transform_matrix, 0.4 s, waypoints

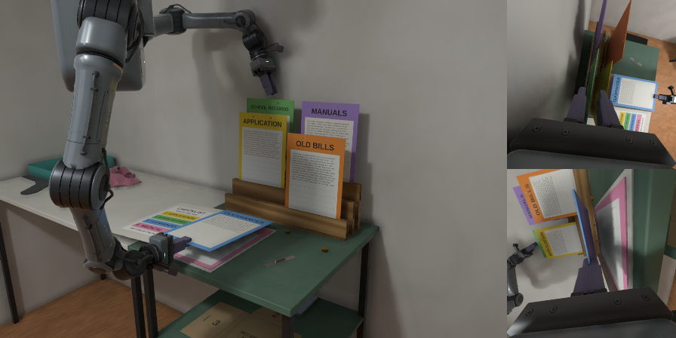R 172 -20 59, 74 67 -7, -5 -4 -100, 2. L 535 352 468, 24 -34 -91, -74 -67 5, 24. Base. Camera 143 -1180 595, 20 94 -26, 98 -21 -1
right matrix: 0.674 -0.049 0.737 0.172 -0.739 -0.044 0.672 -0.020 0.000 -0.998 -0.066 0.059; gripper: 0.002
left matrix: 0.623 -0.743 0.244 0.535 -0.660 -0.668 -0.344 0.352 0.419 0.053 -0.906 0.468; gripper: 0.024
base: 0.000 0.000 0.000

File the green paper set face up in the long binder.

right matrix: 0.680 -0.043 0.732 0.171 -0.733 -0.037 0.679 -0.021 -0.002 -0.998 -0.057 0.052; gripper: 0.000
left matrix: 0.624 -0.742 0.244 0.533 -0.660 -0.668 -0.344 0.349 0.418 0.053 -0.907 0.451
